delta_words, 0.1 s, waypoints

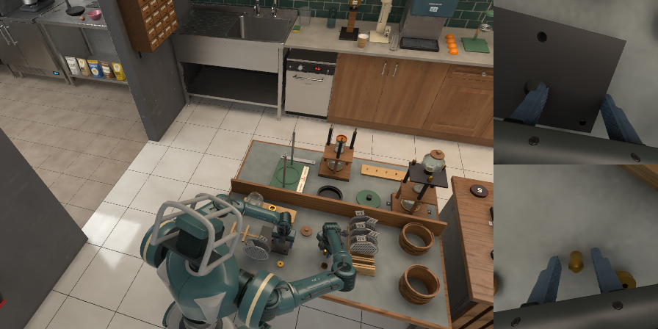R 319 1460 767, 1 100 0, 48 0 -88, 41. L 115 1454 814, 1 100 -1, 95 -1 -31, 67. Base. Camera 1480, -4 73 69, 100 5 0

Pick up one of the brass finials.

R left 1 close 40 L right 0 tipaway 0 close 17 B500500500
